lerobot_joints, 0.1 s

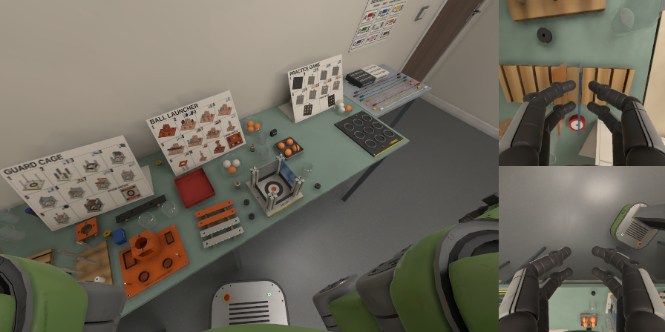R joints 70 -6 96 26 113 156 -75, 228 -612 299, 0 0 -100, -47 88 0, 29, tips 19 -23 146, 18 23 147, -18 23 147, -18 -23 147. L joints 84 24 34 34 38 -114 -27, 136 733 99, 1 0 -100, -94 -34 0, 17, tips 19 17 147, 18 -17 147, -18 -17 146, -18 17 146. Torso joints 815. Base. Camera 104 -4 832, 58 -4 -81, -6 -100 0
{"right_j1.pos": 70.4, "right_j2.pos": -6.1, "right_j3.pos": 96.3, "right_j4.pos": 25.6, "right_j5.pos": 113.0, "right_j6.pos": 156.1, "right_j7.pos": -75.5, "right_grip.pos": 23, "right_thumb_x.pos": 18.7, "right_thumb_y.pos": -22.7, "right_thumb_z.pos": 146.4, "right_index_x.pos": 18.4, "right_index_y.pos": 22.7, "right_index_z.pos": 146.7, "right_middle_x.pos": -18.4, "right_middle_y.pos": 23.0, "right_middle_z.pos": 146.6, "right_ring_x.pos": -18.4, "right_ring_y.pos": -23.0, "right_ring_z.pos": 146.7, "left_j1.pos": 84.3, "left_j2.pos": 24.4, "left_j3.pos": 34.4, "left_j4.pos": 34.1, "left_j5.pos": 38.0, "left_j6.pos": -113.9, "left_j7.pos": -27.1, "left_grip.pos": 14, "left_thumb_x.pos": 18.5, "left_thumb_y.pos": 16.6, "left_thumb_z.pos": 146.5, "left_index_x.pos": 18.4, "left_index_y.pos": -16.7, "left_index_z.pos": 146.5, "left_middle_x.pos": -18.4, "left_middle_y.pos": -16.9, "left_middle_z.pos": 146.5, "left_ring_x.pos": -18.4, "left_ring_y.pos": 16.7, "left_ring_z.pos": 146.5, "t1.pos": 814.9, "forward.pos": 0.0, "left.pos": 0.0, "turn_left.pos": 0.0}

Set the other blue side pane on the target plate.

{"right_j1.pos": 70.4, "right_j2.pos": -6.1, "right_j3.pos": 96.2, "right_j4.pos": 25.6, "right_j5.pos": 113.0, "right_j6.pos": 156.1, "right_j7.pos": -75.4, "right_grip.pos": 23, "right_thumb_x.pos": 18.0, "right_thumb_y.pos": -23.3, "right_thumb_z.pos": 147.0, "right_index_x.pos": 18.4, "right_index_y.pos": 22.7, "right_index_z.pos": 146.7, "right_middle_x.pos": -18.4, "right_middle_y.pos": 23.4, "right_middle_z.pos": 146.2, "right_ring_x.pos": -18.4, "right_ring_y.pos": -23.0, "right_ring_z.pos": 147.2, "left_j1.pos": 84.2, "left_j2.pos": 24.6, "left_j3.pos": 34.2, "left_j4.pos": 34.0, "left_j5.pos": 37.9, "left_j6.pos": -113.6, "left_j7.pos": -27.2, "left_grip.pos": 9, "left_thumb_x.pos": 18.5, "left_thumb_y.pos": 11.6, "left_thumb_z.pos": 146.5, "left_index_x.pos": 18.4, "left_index_y.pos": -11.7, "left_index_z.pos": 146.5, "left_middle_x.pos": -18.4, "left_middle_y.pos": -11.9, "left_middle_z.pos": 146.5, "left_ring_x.pos": -18.4, "left_ring_y.pos": 11.7, "left_ring_z.pos": 146.5, "t1.pos": 814.8, "forward.pos": 0.1, "left.pos": -0.1, "turn_left.pos": 0.0}
